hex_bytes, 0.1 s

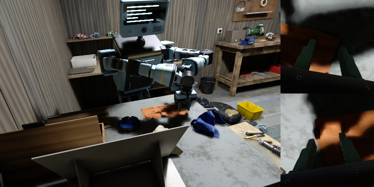R 233 528 884, -3 99 13, -99 -1 -11, 44. L 226 530 974, -1 100 -8, 100 2 10, 44. Base. Camera 558, -3 42 91, 100 7 0

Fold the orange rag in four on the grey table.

80680782C8008008009998017F682C8107FA7FE9A9800800800
